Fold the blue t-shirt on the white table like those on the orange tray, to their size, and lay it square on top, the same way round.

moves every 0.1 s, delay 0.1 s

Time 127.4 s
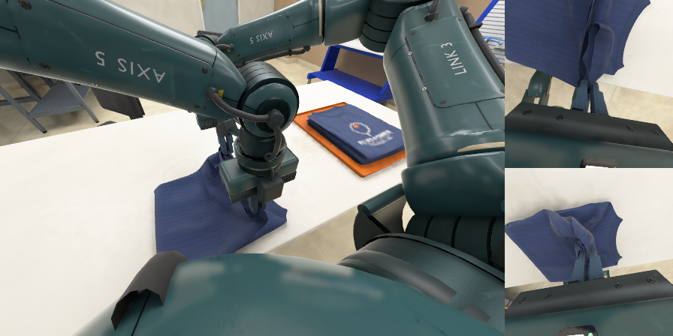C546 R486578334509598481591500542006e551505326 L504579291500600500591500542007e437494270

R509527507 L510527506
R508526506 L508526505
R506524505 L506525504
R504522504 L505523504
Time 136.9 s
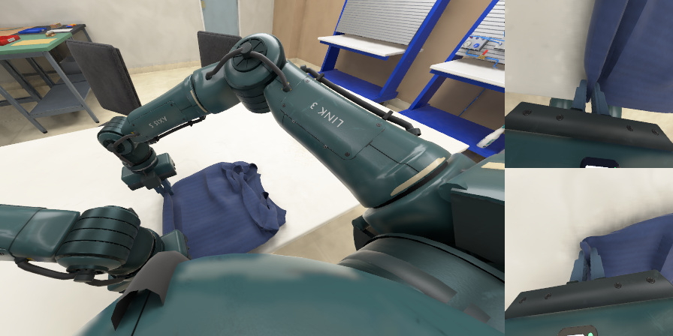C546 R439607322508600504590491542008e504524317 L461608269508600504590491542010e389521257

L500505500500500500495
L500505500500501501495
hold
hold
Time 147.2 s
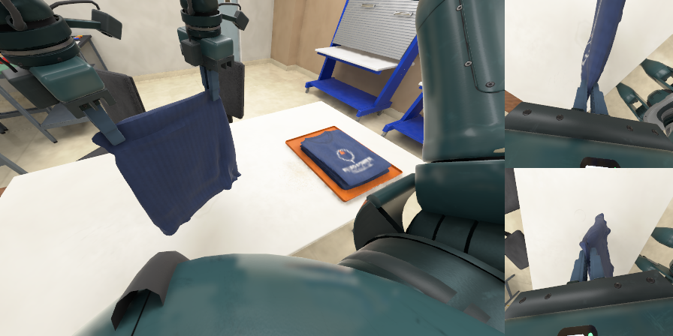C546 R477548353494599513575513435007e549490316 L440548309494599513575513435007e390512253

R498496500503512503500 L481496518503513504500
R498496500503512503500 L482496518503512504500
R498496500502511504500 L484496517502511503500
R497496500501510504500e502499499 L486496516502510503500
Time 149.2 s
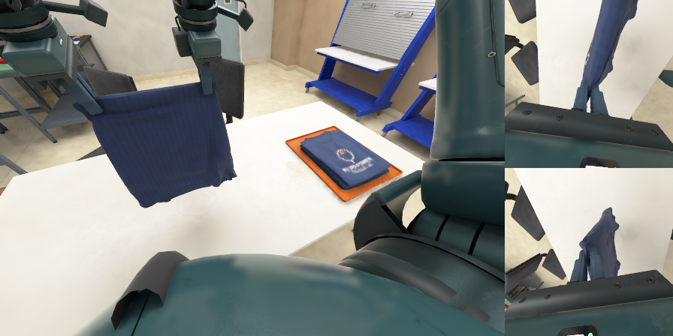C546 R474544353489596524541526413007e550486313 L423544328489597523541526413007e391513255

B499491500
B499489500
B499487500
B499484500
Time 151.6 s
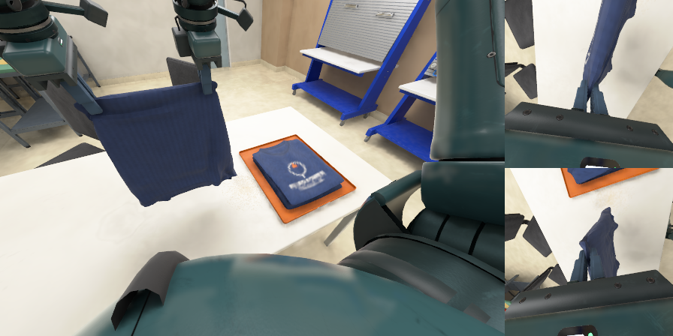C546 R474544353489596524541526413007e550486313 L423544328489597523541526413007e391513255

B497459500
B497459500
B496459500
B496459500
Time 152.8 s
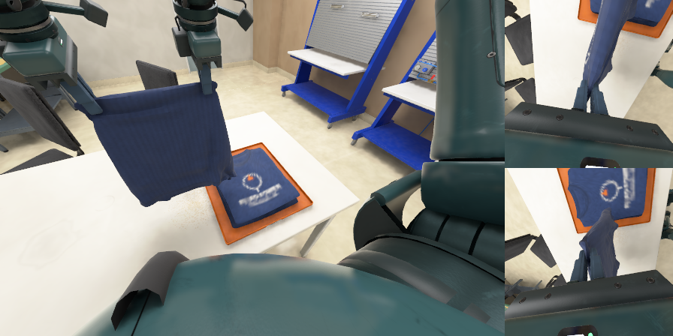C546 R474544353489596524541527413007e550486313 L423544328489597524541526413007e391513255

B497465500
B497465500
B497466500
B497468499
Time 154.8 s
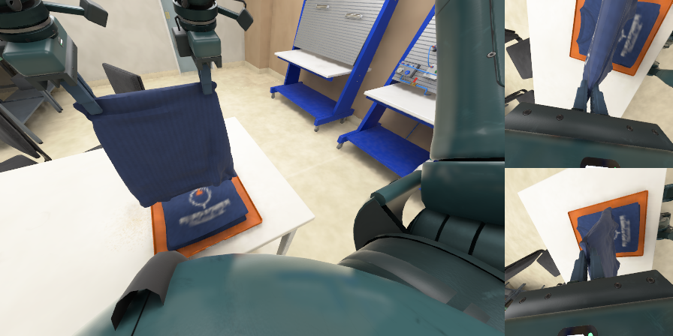C546 R474544353489596524541526413007e550486312 L423544328489597523541526413007e391513255

hold
hold
hold
hold
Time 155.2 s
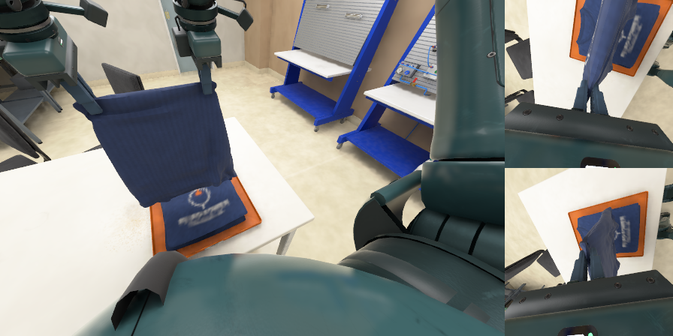C546 R474544353489596524541526413007e550486313 L423544328489597523541526413007e391513255

hold
hold
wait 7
R500500501 L500500501
R498500506501500501500 L497500506501500501500
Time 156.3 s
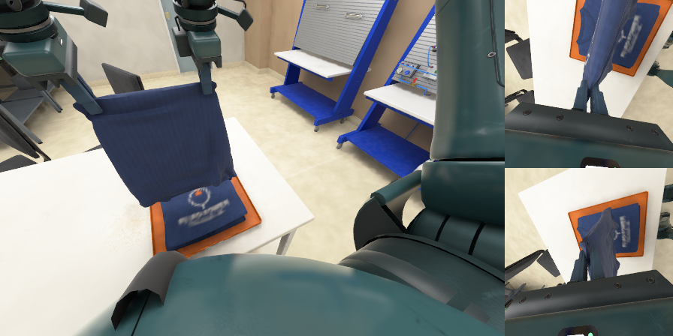C546 R474544353489596524541526413007e550486313 L423544328489597523541526413007e391513255

R495500512502500501500 L495499512503500502500
R492499518504500502500 L492499518504500502500
R491499522505500502500 L490499521505500502500
R490499525506500502500 L489500524506500503500
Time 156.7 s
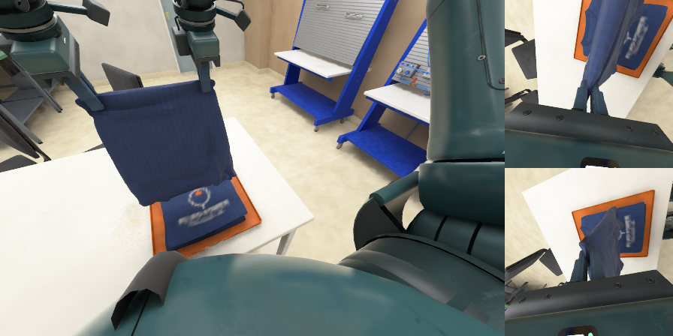C546 R472544357487595527541530414007e548487314 L421544333487596527541530414007e392513256

R489499526506500503500 L489500526506500503500
R488499528507500504500 L488499528506500503500
R487500530507501504500 L488499530507500504500
R487500531507501503500 L487499530508500504500
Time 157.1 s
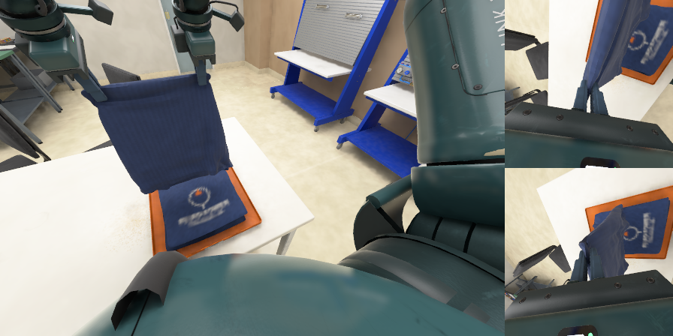C546 R468543369483592535540539417007e544490316 L416544344484593534540538416007e395514260

R487499530507500503500 L487500530508500504500
R488499529508500504500e490515509 L487500530508500504500
R488500528508500504500 L487500529507500504500
R489502528507500503500 L488501527507500503500
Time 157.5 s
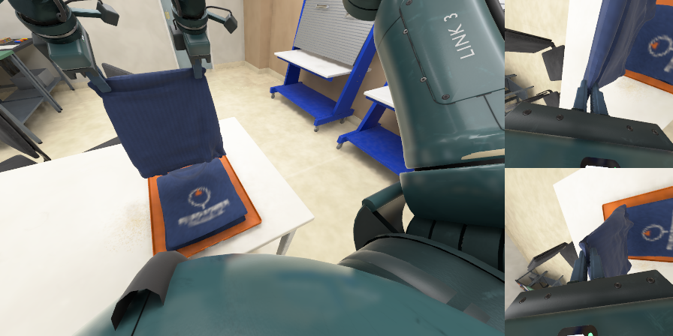C546 R462543382479587544537549421007e538496319 L411544358479587544537549421007e400515265

R488502527507500503500 L488503526507500503500
R489504525506500503500 L489505524507500503500
R491505523506500503500 L490505523506500503500
R491506521506500503500 L491506521506500503500
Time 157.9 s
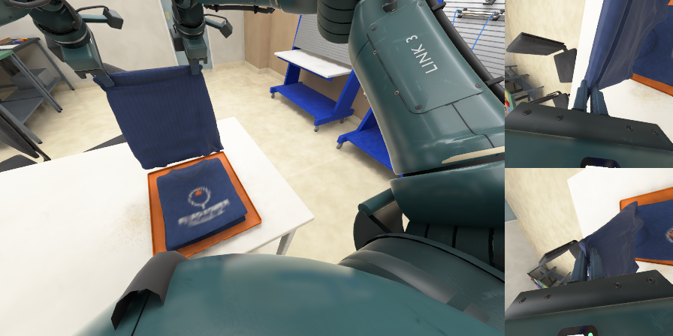C546 R457545393476582552535557426007e532502321 L406545369475582552535557426007e404518269

R492506519506500503500 L492506519505500503500
R493506516505500502500 L493506516504500502500
R494505514504500502500 L494506514504500502500
R495504512503501502500 L495505511504500502500
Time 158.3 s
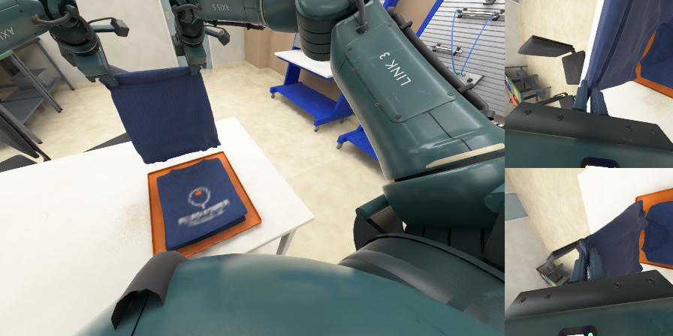C546 R454548402473577558533564431007e527507323 L402548377473577557533563430007e409521273

R497503508503501501500 L496503508
R498502504 L498501504502500501500
L500500502
L499500500
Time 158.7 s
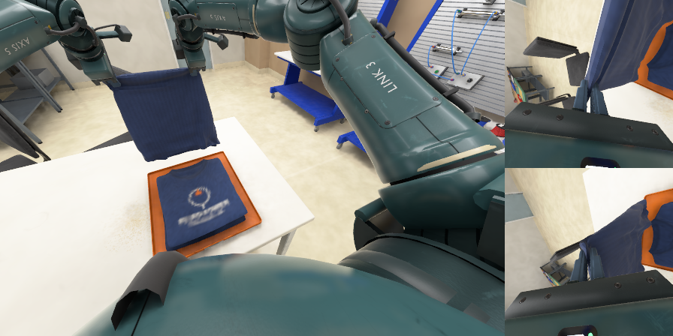C546 R452549406472574561532567433007e524510323 L401549381472575560532567433007e411522274

hold
hold
hold
R501504499 L501504498
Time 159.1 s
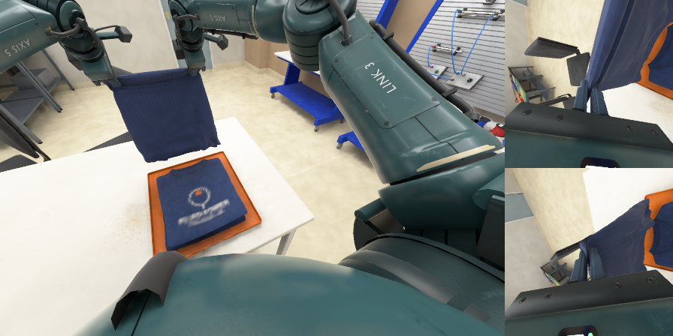C546 R452549406472574561532567433007e524510323 L400549381471574561532567433007e410523274

R502509497 L501508497
R502512496 L502512496
R502513495e510502505 L502513495
R503515494 L503514494
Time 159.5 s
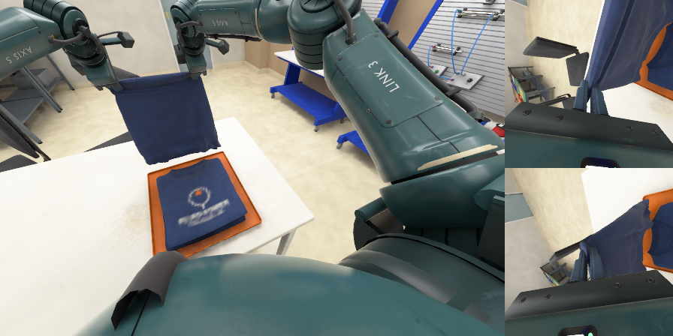C546 R452553404472574561532567433007e526510324 L401553380471574561532567433007e408524273

R504516493 L503515493
R505515492 L504516492
R505515490e512501504 L504515490
R506516488499500500500e514503505 L505515489
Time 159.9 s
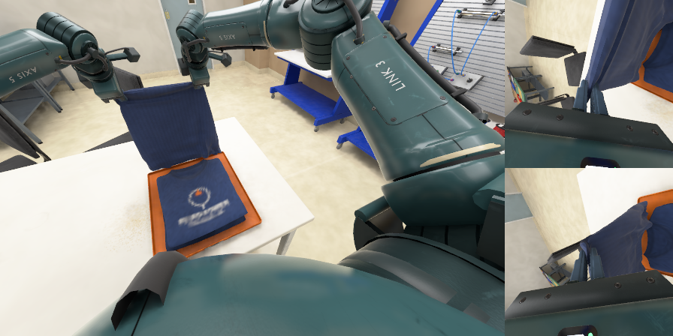C546 R454559402472574561532567433007e531510325 L402560377471574561532567433007e403526271

R507516487 L506515487499500500500
R507516485499500500500 L507515485
R508516483498500499500e513501503 L508516484498500499500
R509517483498500499500e515505504 L508517483
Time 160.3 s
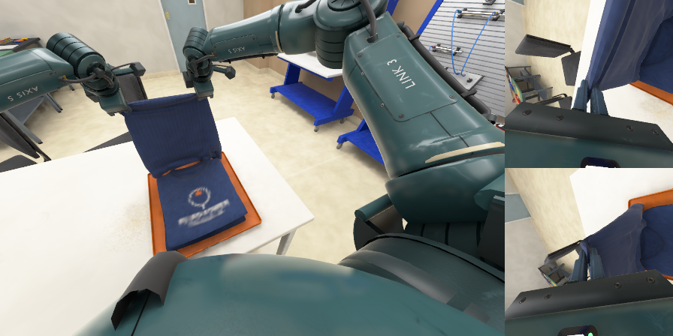C546 R456566396472575560532567432007e536510327 L405566371472575560532566432007e398528267

R509517483498500499500e514505504 L508517483498500499500
R509518482498500499500e513505504 L508517482
R509519481498500499500e513507504 L508518481498500499500
R509521481498500499500e513510505 L509520481
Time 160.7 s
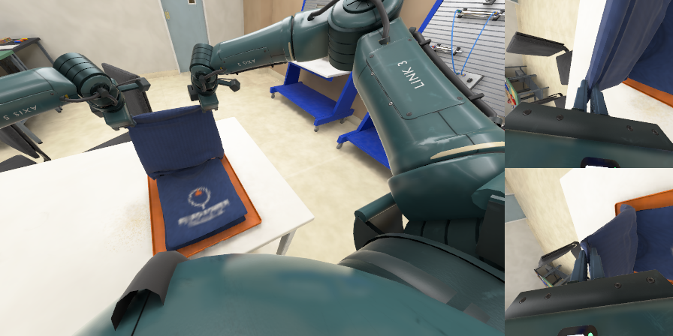C546 R460573388473577558533564431007e542512328 L409573364473577558533564431007e393530263

R510521481498500499500e514513506 L509520482498500499500
R510520480498500499500e511512505 L509520481498500499500
R510521480497500499500e511513504 L510521480497500499500
R509521480497500499500e512514504 L509522480
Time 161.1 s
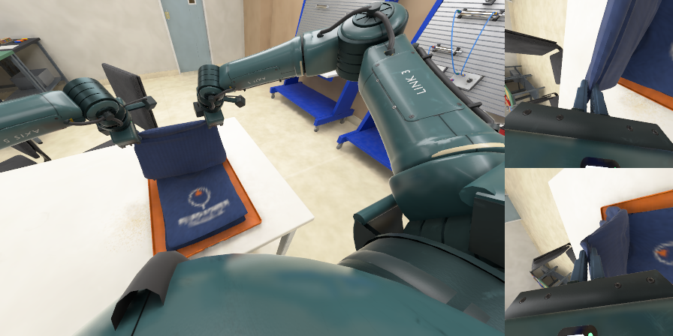C546 R464582380474579556534562429007e548517330 L413582355474579556534562429007e389533260

R510522480498500498500e510515504 L510522480498500499500
R510522479498500499500e511517504 L510521480497500499500
R511523479498500499500e511519504 L510522479497500499500
R510522480498500499500e511523504 L510522480498500499500
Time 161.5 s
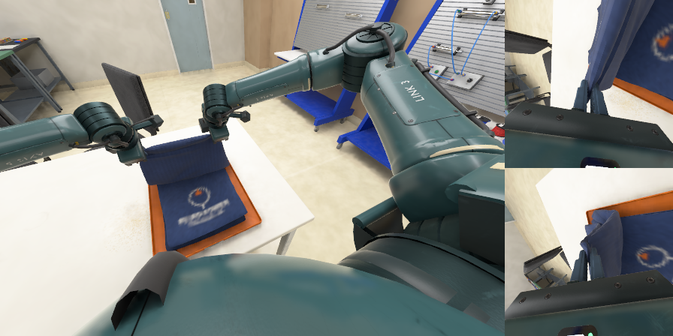C546 R468591371475581553535559427007e553523332 L417591346475581553535558427007e387536257

R510522480498500499500e511525503 L509522480498500499500
R510522479497500499500e513528502 L509522479498500499500
R510522479497500499500e511532501 L510521480498500499500
R510521480498500499500 L510521480498500499500
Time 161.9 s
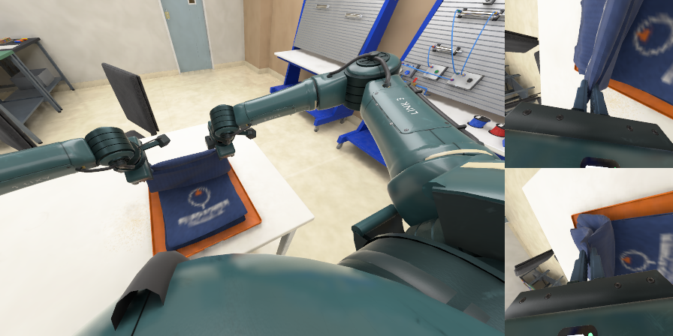C546 R473601362476583550535556425007e558533333 L421601338476583551535556425007e385540255

R509521481499500499500e509531498 L509521481498500500500e498506498
R509520481498500499500e509532497 L509520481498500500500
R510521481498500499500e509528496 L509520482498500499500
R509519482499500499500e508527495 L509520482
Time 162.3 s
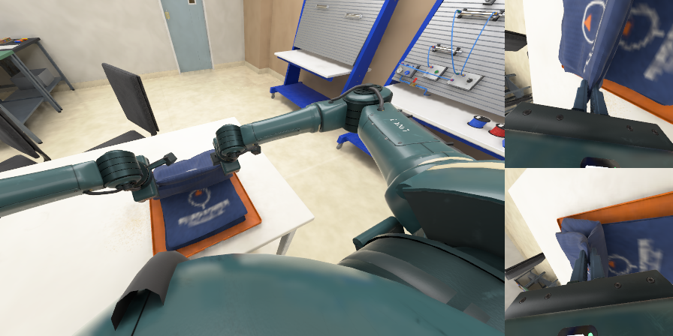C546 R477610353477585548536553423007e562547333 L425610329477585548536553423007e384544254

R508518482499500499500e508527494 L508519482
R508517483e508526493 L508516483499500500500
R508516483499500500500e508525492 L508516483
R508515484e507522492 L507515484499500500500
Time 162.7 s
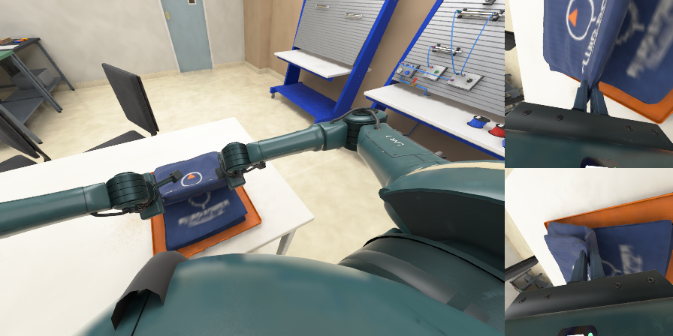C546 R480618346478586547537552423007e566558330 L429618321478586547537552423007e384548253

R507514485499500499500e506518493 L507514485499500499500
R507513485e506519492 L507513486
R506512486e506517492 L506512487499500500500
R506511487e506516492 L506511488
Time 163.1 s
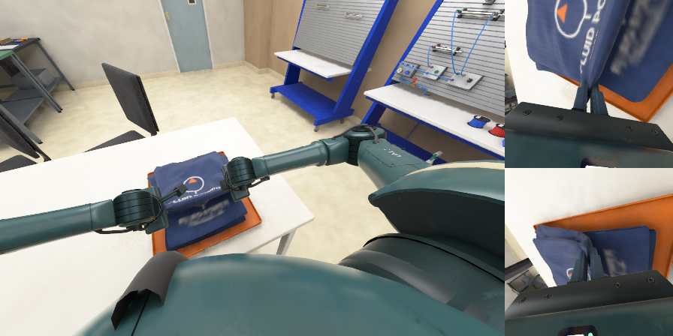C546 R483624339478586546537551422007e568567327 L432624315479586546537551422007e384552252

R506509489e505513493 L505509489
R505509491499500500500e505510494 L504508490
R504507492e504508495 L504507492
L503504495
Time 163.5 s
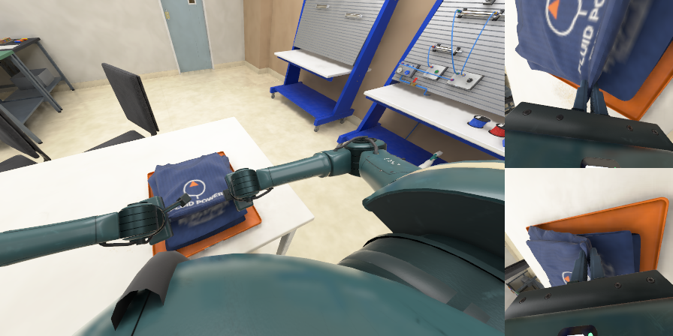C546 R486628334478586545537550422007e571573324 L434628310478586545537550422007e384555251

hold
hold
hold
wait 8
R499497502 L498497503
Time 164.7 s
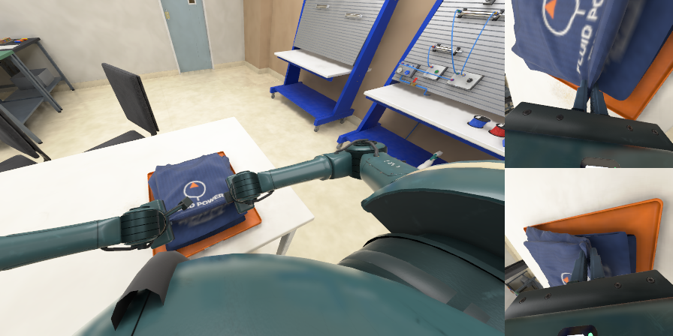C546 R486629333478587545537550422007e571574323 L435629309479586545537550422007e384555251

R498494505 L497493505
R497491507 L496490507
R496489508 L496489508
R495487510 L496488509
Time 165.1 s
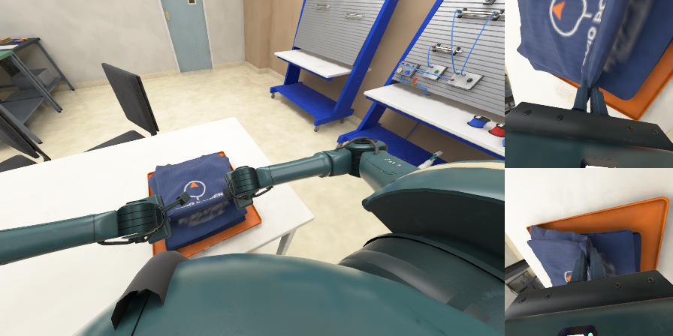C546 R485626335478587545537550422007e571573324 L434626311478586545537550422007e384554251

R495486511501500500500 L495487510
R494485512 L494485512501500500500
R494484513 L494484513
R494482514501500501500 L493482514
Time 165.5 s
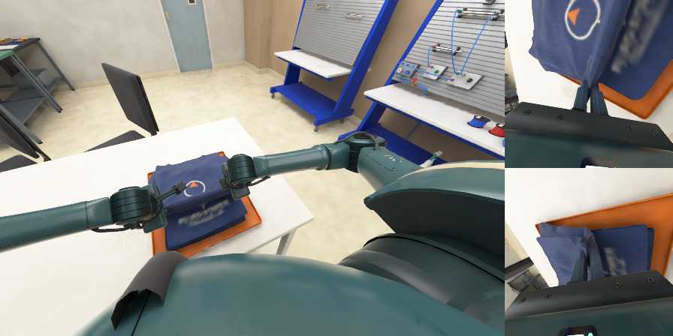C546 R483620340478586546537551422007e569570325 L431620316478586546537551422007e383550251

R493481514 L493481514501500501500
R492480515501500501500 L492480515
R492479517 L492479516501500501500
R492478518502500500500e493487506 L492477517
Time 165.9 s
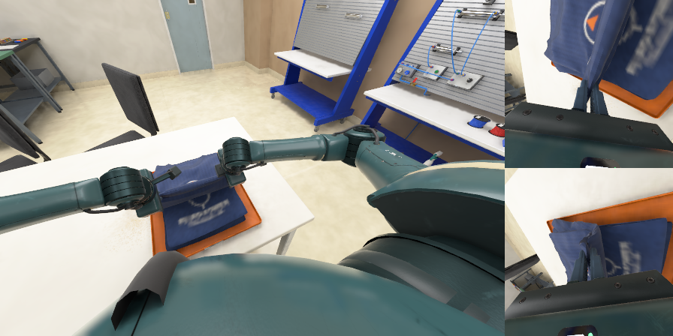C546 R480611347477585547537552423007e567567327 L428611322478585547536552423007e383546252

R491477518502500501500e492486506 L492477518502500501500
R490476519502500501500 L491476519
R490474521502500501500 L490475520502500501500
R490474521502500501500 L490473521503500501500
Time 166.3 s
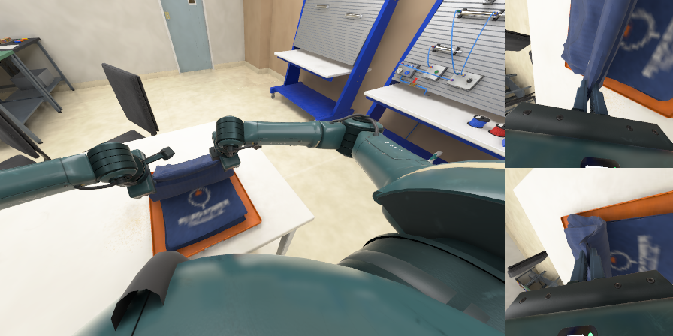C546 R476601355477584549536554424007e564562330 L425602330477584549536554424007e383541253

R490473522503501502500 L490473521503500501500e503484503
R489472522504501502500e490487504 L489472522503500501500e505485504
R489472522503500501500 L489471523503500502500
R489471523503500502500 L489471523503500502500
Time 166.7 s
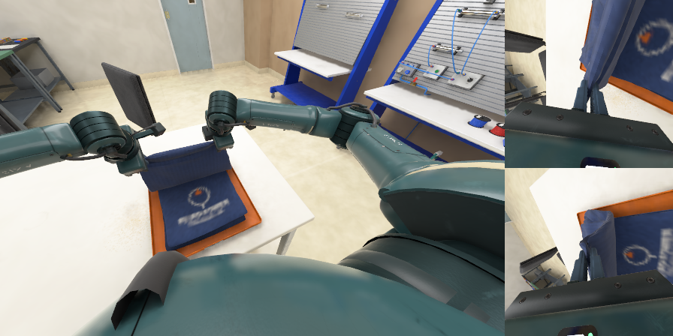C546 R471589364475581553535558426007e560557332 L420590340475582552535558426007e385535254

R489473523504500502500 L489473522504500501500
R490472523504500502500 L489471522504500502500
R489471522504500502500 L489471521504500502500
R490470522504500502500 L490471521504500502500
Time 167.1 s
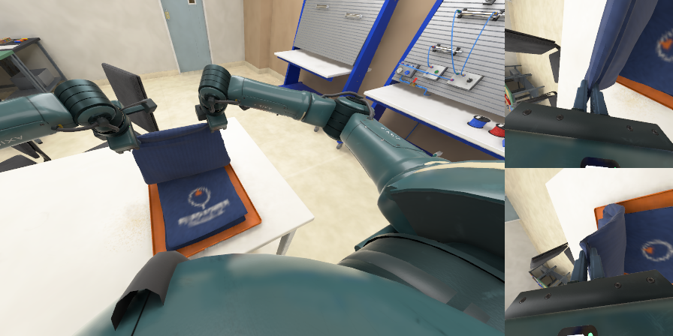C546 R467578374473578556533562429007e555551333 L415578350473578556533562429007e387531257

R490471521504500502500 L490470521504500502500
R491471520505500502500 L490470520504500502500
R490471520505500502500 L490472520505500502500
R490474521505500502500 L490474520505500503500
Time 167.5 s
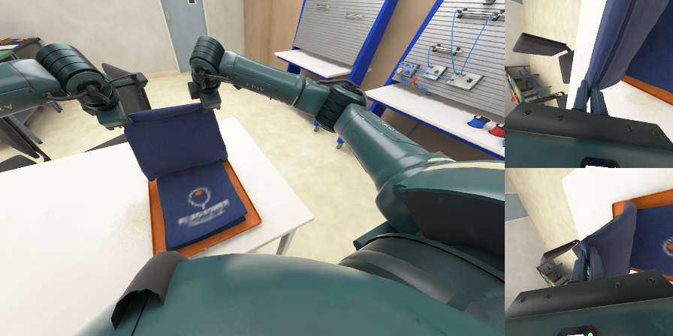C546 R463565383471574561532567433007e549546334 L411565359471574561532567433007e390527260

R490476521505500503500 L490477520505500503500
R490479522506500503500 L489479522506500502500
R490482522506500503500 L489482522506500502500
R488485525506500503500 L488484524506500503500
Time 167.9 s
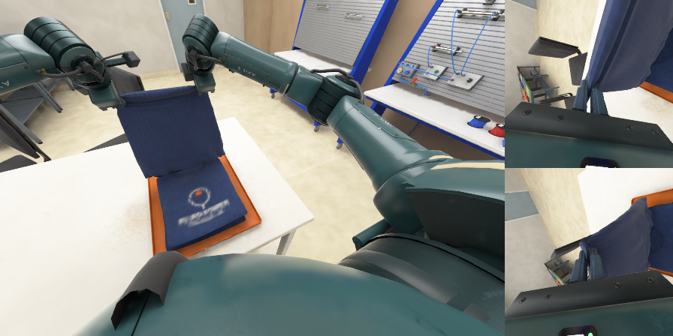C546 R458556393469568566530573438007e544542334 L407556368469569566530573438007e394524263

R488487527506500503500 L488486526506500504500
R487490526506500503500 L487489526506500503500
R487491526507501503500 L487491526507500503500
R488493525507501503500 L487494524507500503500
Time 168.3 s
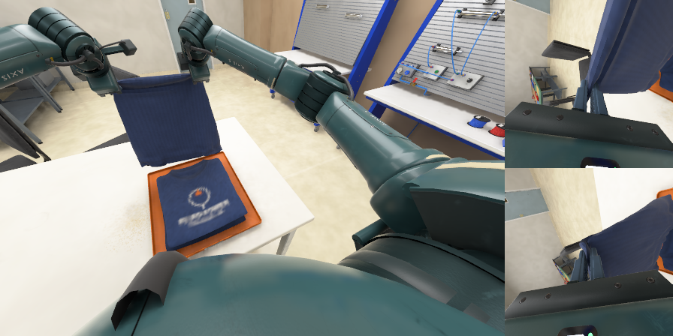C546 R453551404466562571526579444007e536539333 L401550380466562571526579444007e400524268

R490496523506500503500 L489498522506500503500
R491500520506500503500 L491501520505500503500
R492503518505500503500 L492503518505500503500
R493506515504500502500 L492505515505500502500
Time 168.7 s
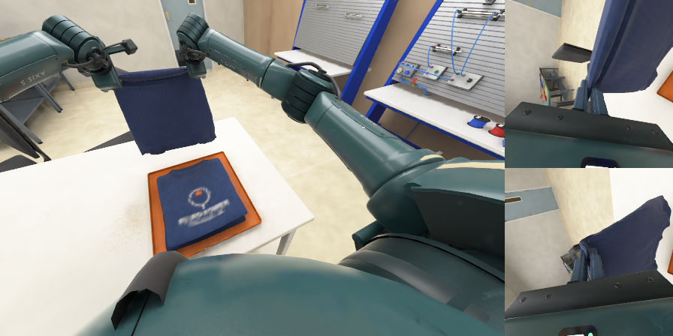C546 R448549413464554576523584451007e529538331 L397549389464554576523584451007e406527273

R494507513504500502500 L493508513504500502500
R494508512504500502500 L494508512503500502500
R496508511503500501500 L495508510503499502500
R496508508503500501500 L496508508503499501500
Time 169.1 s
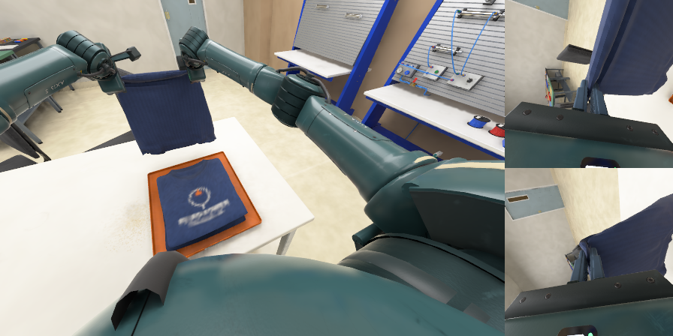C546 R446553419462549579521587455007e524539329 L394553395463549579521587455007e411530276

R497507506 L496507506502500501500
R499504504 L497504503
R500501501 L500501501
hold
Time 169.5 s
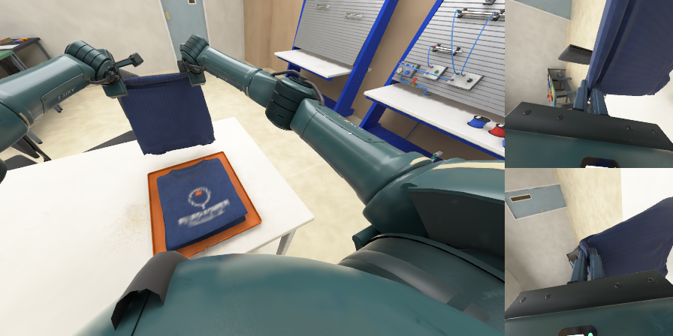C546 R445555422462548579521588457007e521540328 L393555397462547580520588457007e414533278

hold
hold
hold
hold
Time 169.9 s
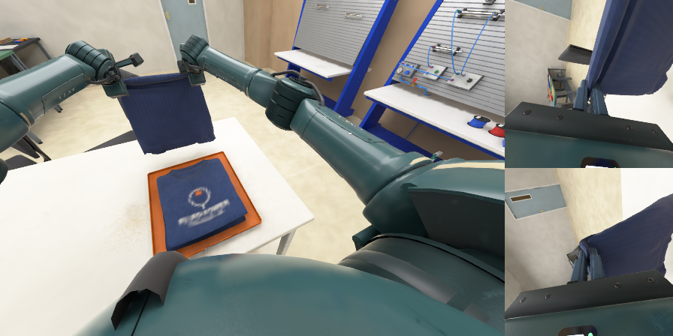C546 R445555421462547579521588457007e521540328 L393555397462547580520588457007e415533278

hold
hold
hold
hold
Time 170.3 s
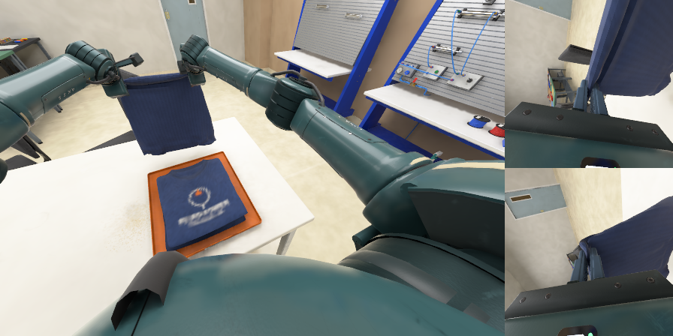C546 R445555421462547579521588457007e521540328 L393555397462547580520588457007e415533278

hold
hold
hold
hold
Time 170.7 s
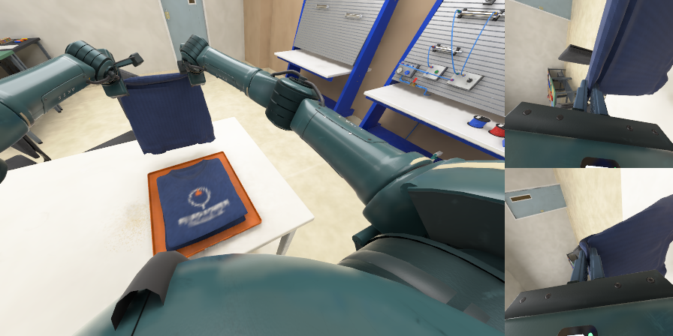C546 R445555421462547579521588457007e521540328 L393555397462547580520588457007e415533278

hold
hold
hold
hold
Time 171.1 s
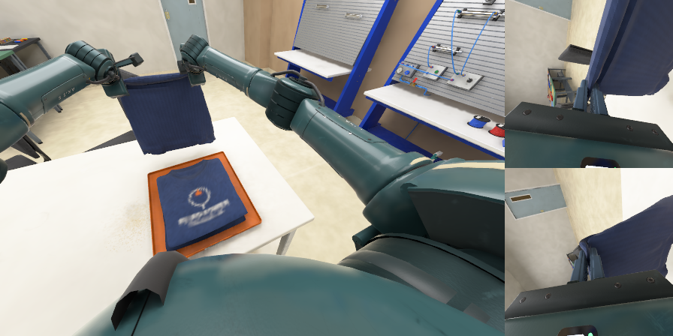C546 R445555421462547579521588457007e521540328 L393555397462547580520588457007e415533278

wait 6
R500505500 L500504499
R501510499 L500509499
R502513498 L500513498
R502513497 L502514497
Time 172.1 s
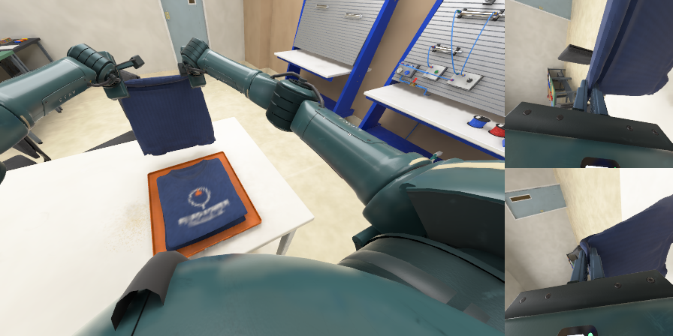C546 R445557421462548579521588457007e521542328 L393557397462547580520588457007e414534278

R502514495 L502514495500500500500
R503514493499500500500 L503513493499500499500
R505512491498500499500 L504512491
R506512488498500499500e515504505 L505511489498500499500
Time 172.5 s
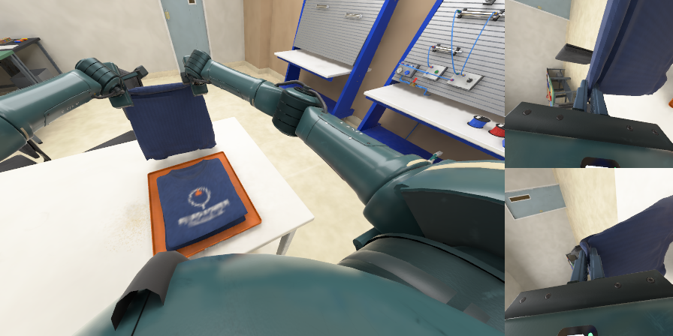C546 R446563419462548579520588457007e525546330 L394563395463548579521588456007e410536276

R508510485497500498500 L507510485496500499500
R510510482495500498500 L509509481495500498500
R510509479494500498500 L510509479495500497500
R510508478494500497500 L510508478495500497500
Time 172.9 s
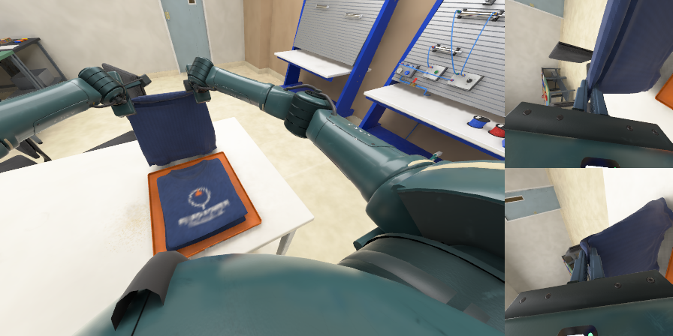C546 R449568413463553577523585452007e532548331 L397569388464553577522585452007e403536272

R511508477494500497500 L511508477494500497500
R512507476494500497500 L512507476493500497500
R512508475493500497500 L512507476493500497500
R512509475493500496500 L512508476494500497500
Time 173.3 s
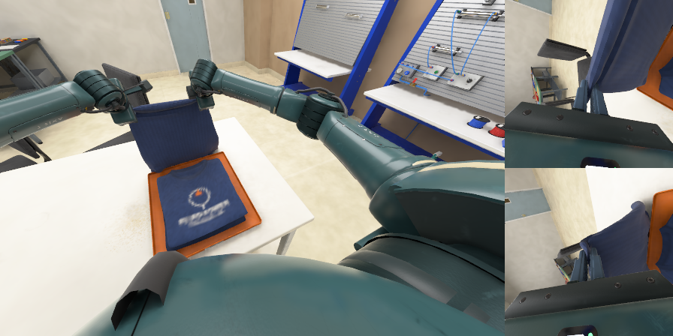C546 R454572403466561572526580445007e540550333 L402572378466561572526579445007e397534267

R512511476494500497500 L511511476494500497500
R512513476494500497500 L512513476494500497500
R511516477494500497500 L512516477494500497500
R511517477494500497500 L511518478495500498500e494500494
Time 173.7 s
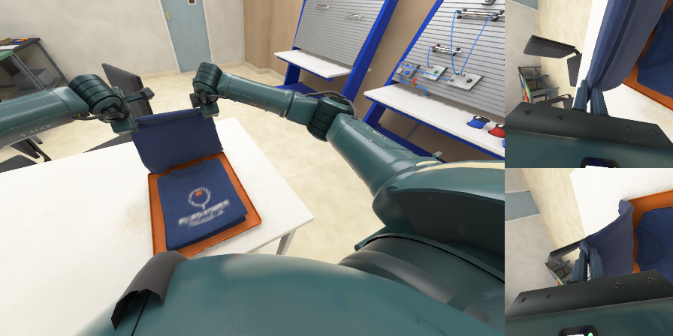C546 R459576392468568566529573438007e546552333 L407576368469568566529573438007e393534263

R511518478495500497500e512504500 L510518478495500498500
R511518478495500498500e512502500 L510518477495499497500
R510518477495500498500e511505499 L511519477495500497500
R510520477495500497500 L511520478495500498500
